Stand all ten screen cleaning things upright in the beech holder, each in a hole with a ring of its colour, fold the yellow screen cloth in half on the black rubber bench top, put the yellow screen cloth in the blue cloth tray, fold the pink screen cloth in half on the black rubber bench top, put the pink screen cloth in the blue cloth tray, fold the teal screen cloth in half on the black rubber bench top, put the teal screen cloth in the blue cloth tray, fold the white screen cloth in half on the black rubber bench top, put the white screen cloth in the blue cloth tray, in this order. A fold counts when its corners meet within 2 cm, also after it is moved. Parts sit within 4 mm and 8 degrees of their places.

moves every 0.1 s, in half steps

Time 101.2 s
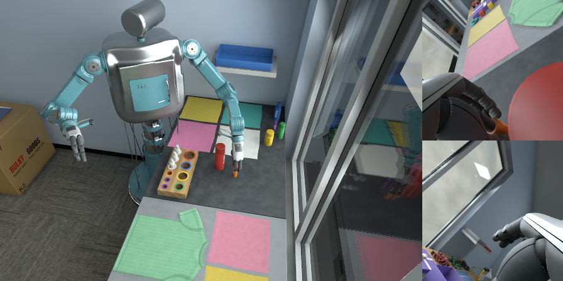C543 R377703440533567433530426440096t515488623i521606624m504606625e308722533 L530780502500600500484500599023t515472625i521432625m504435625e519730598

Lt500495500i500504500m500505500
Lm500505500
Lt499500500i500504501m500501500
Li500504500
Li500505500
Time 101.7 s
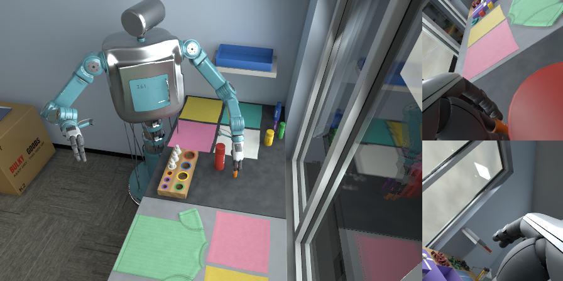C543 R377703440533567433530426440096t515488623i521606624m504606625e308722533 L530780502500600500484500599017t515470625i521437626m504438626e519730598

Lt500497499i500502499m500502499
Lt501491498i500503499m500503499
Lt502486496i500506498m500504498
Lt502484495i500508497m501505498
Lt501486496i499509497
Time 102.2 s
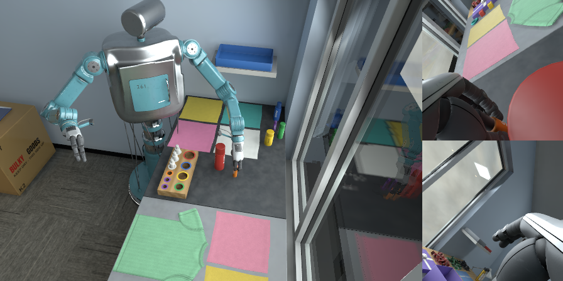C543 R377703440533567433530426440096t515488623i521606624m504606625e308722533 L530780502500600500484500599014t516468624i522439625m504439625e519730598

hold
Lm500506498
hold
hold
L499498498
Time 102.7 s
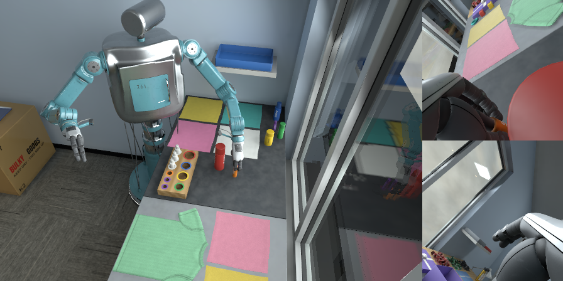C543 R377703440533567433530426440096t515488623i521606624m504606625e308722533 L530780502500600500484500599014t515468624i521439625m504439625e519730598

L497496495
L495492492
L493488485
L490484480
L488480477
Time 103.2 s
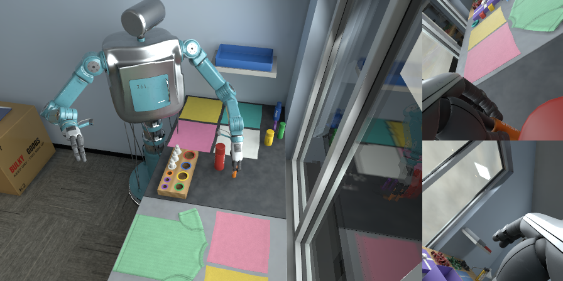C543 R377703440533567433530426440096t515488623i521606624m504606625e308722533 L529778499500600500484500599014t515468624i521439625m504439625e518730595

L486476474
L484472470
L482472469
L482474469
L486476471
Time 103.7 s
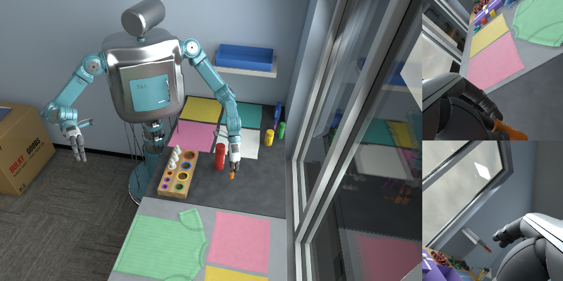C543 R377703440533567433530426440096t515488623i521606624m504606625e308722533 L525770491500600500484500599014t515468624i521439625m504439625e517728587

L487478475
L489482479
L490486485
L493490488
L496494493
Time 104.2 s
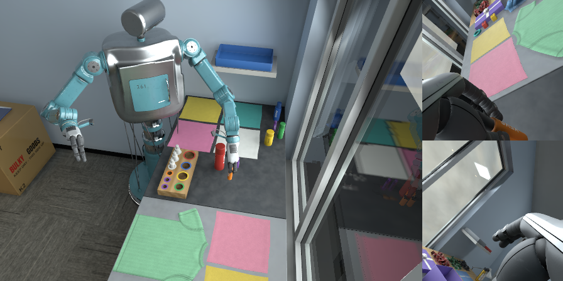C543 R377703440533567433530426440096t515488623i521606624m504606625e308722533 L522767486500600500484500599014t515468624i521439625m504439625e515727582

hold
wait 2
L497500499
L492498498
L481498496500498500500
L472498497500494500500
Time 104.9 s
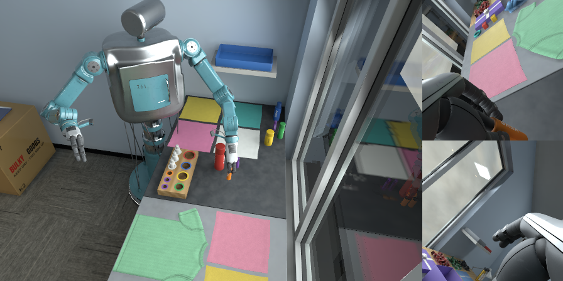C543 R377703440533567433530426440096t515488623i521606624m504606625e308722533 L520766486500600500483500599014t515468624i521439625m504439625e515727581

L459498495500492500500
L451496493500492500500
L441496492500492500500
L432494493500490500500
L424496496500488500500
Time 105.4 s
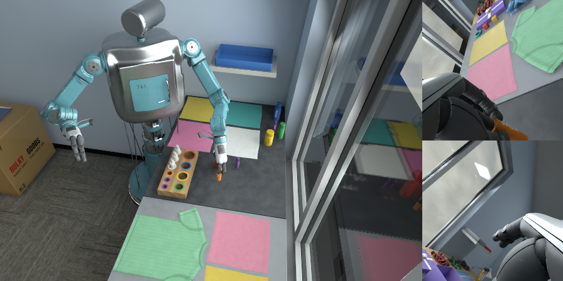C543 R377703440533567433530426440096t515488623i521606624m504606625e308722533 L509765484500600500476500597014t515468624i521439625m504439625e508730578

L417496500500486500500
L415496509500484500500
L414496517500484500500e459520495
L415500523500484500500e460520500
L416500525500484500500e467512497
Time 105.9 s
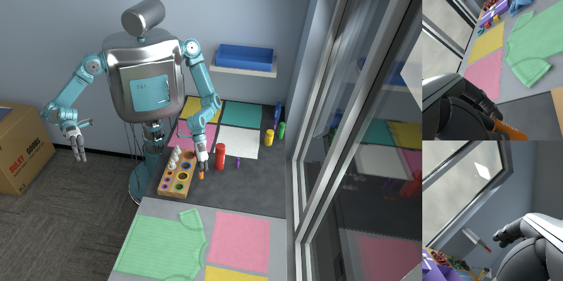C543 R377703440533567433530426440096t515488623i521606624m504606625e308722533 L485764486500600500462500593014t515468624i521439625m504439625e497735576

L416500527500486500500e470506493
L416500527500486500500e462508493
L416502527502486499500e450514492
L417502526502488499500e445512492
L424502522502490499500
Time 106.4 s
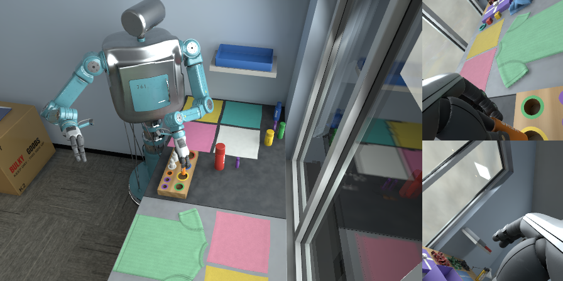C543 R377704440533567433530426440096t515488623i521606624m504606625e308722533 L462765492501600500450500587014t515468624i521439625m504439625e486738574

L431502522501490502500
L442504520501492502500
L452504514502494499500
L466508510502496499500e480500494
L477512508e494498494
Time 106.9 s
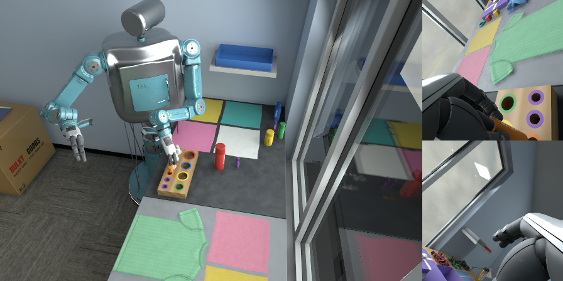C543 R377704440533567433530426440096t515488623i521606624m504606625e308722534 L448766496501600501445500583014t515468624i521439625m504439625e476739573

L490512504500498500500e506496494
L498510501e508496495
Le508498497
L500502500
hold
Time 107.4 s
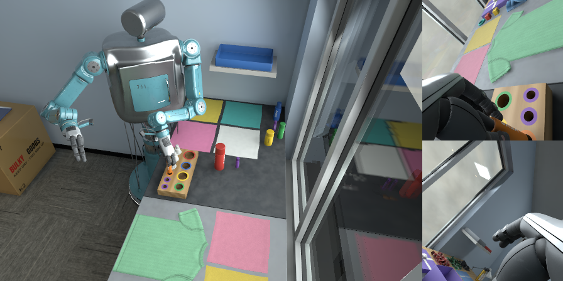C543 R377703440533567433530426440096t515488623i521606624m504606625e308722533 L446768497501600501444500583014t515468624i521439625m504439625e477739572

hold
L500502500
L500506500
L500508500
L500508500
L500508500
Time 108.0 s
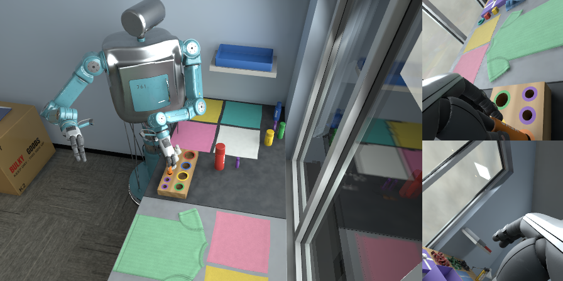C543 R377703440533567433530426440096t515488623i521606624m504606625e308722533 L446769497501600501444500583014t515468624i521439625m504439625e477739572

L500510500
L500510500t500487496i500508498m501507497
L500512500
L500512500
L500512500
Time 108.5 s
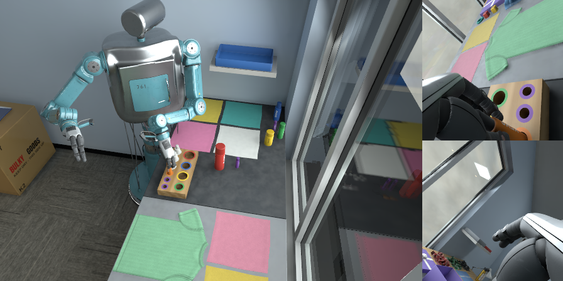C543 R377703440533567433530426440096t515488623i521606624m504606625e308722533 L446772497501600501444500583014t515468624i521439625m504439625e477740573

L500510500
L500510500
L500512500
L500512500
L500512500
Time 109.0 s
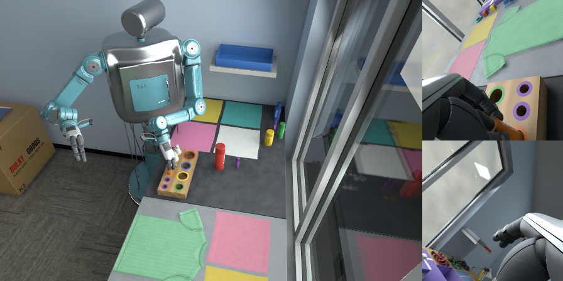C543 R377703440533567433530426440096t515488623i521606624m504606625e308722533 L446775497501600501444500583014t515468624i521439625m504439625e477740574

L500510500
L500510500
L500510500
L500512500
L500512500
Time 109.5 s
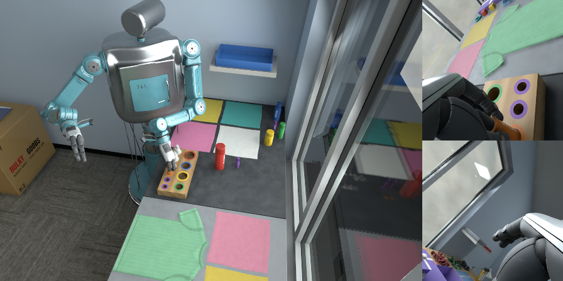C543 R377703441533567433530426440096t515488623i521606624m504606625e308722533 L446777497501600500444500583014t515468624i521439625m504439625e477740575

L500500500
hold
L500500500
hold
hold
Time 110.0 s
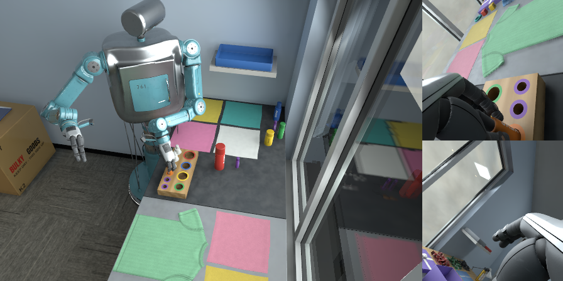C543 R377704440533567433530426440096t515488623i521606624m504606625e308722533 L446777497501600501444500583014t515469624i521439625m504439625e476740575

hold
Lt501491498i500504499m500504498
Lt500498500i500501500m500501500
Lt500501500i500499500m500499500
Lt500501500i500498500m500498500
Lt500502500i500498500m500498500
Lt500502500i500497500m500497500
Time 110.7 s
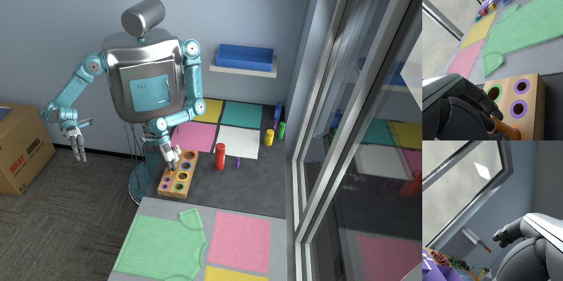C543 R377703440533567433530426440096t515488623i521606624m504606625e308722533 L446777497501600501444500583018t515471625i522438626m504438625e476740575

Lt500507500i500493500m500493500
Li500492500m500492500
hold
hold
hold
hold
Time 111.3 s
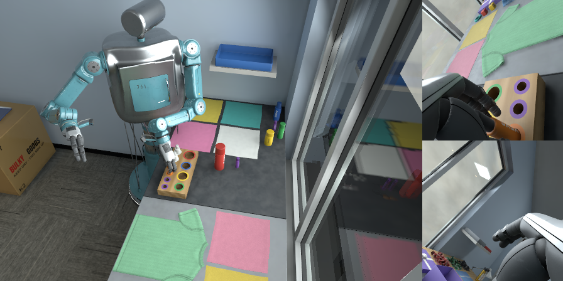C543 R377703440533567433530426440096t515488623i521606624m504606625e308722533 L446777497501600501444500583033t515478625i522429626m504429625e476740575

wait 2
L500496500
L500490500
L500480500
L500470500
L500458500
